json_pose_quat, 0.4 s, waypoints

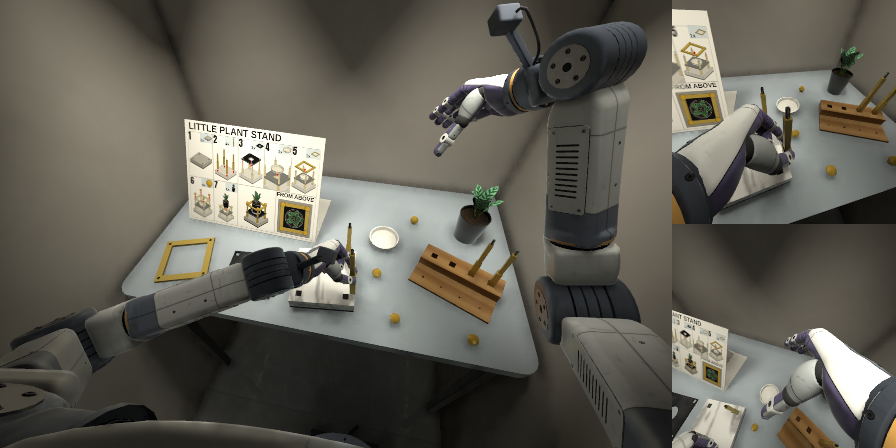R 620 -81 1212, 0 53 -85, 100 0 0, 96, tips 15 -12 123, 21 106 124, 4 106 125, -13 107 122, -28 104 102. L 450 42 951, 4 -62 -78, -100 -6 0, 2, tips 15 -34 124, 16 -58 125, 7 -44 66, -10 -40 59, -20 -38 56. Base. Camera 127 15 1480, 65 13 -75, 19 -98 0
{"right": {"position": [0.620, -0.081, 1.212], "rotation": [0.195, -0.679, -0.680, -0.196], "gripper": 0.096, "thumb": [0.015, -0.012, 0.123], "index": [0.021, 0.106, 0.124], "middle": [0.004, 0.106, 0.125], "ring": [-0.013, 0.107, 0.122], "little": [-0.028, 0.104, 0.102]}, "left": {"position": [0.450, 0.042, 0.951], "rotation": [0.225, 0.689, -0.646, 0.241], "gripper": 0.002, "thumb": [0.015, -0.034, 0.124], "index": [0.016, -0.058, 0.125], "middle": [0.007, -0.044, 0.066], "ring": [-0.010, -0.040, 0.059], "little": [-0.020, -0.038, 0.056]}, "base": [0.000, 0.000, 0.000]}

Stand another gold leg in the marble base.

{"right": {"rotation": [0.195, -0.679, -0.680, -0.195]}, "left": {"position": [0.442, 0.055, 0.935], "rotation": [0.221, 0.700, -0.633, 0.246], "gripper": 0.000, "thumb": [0.016, -0.045, 0.120], "index": [0.018, -0.047, 0.122], "little": [-0.020, -0.038, 0.057]}}
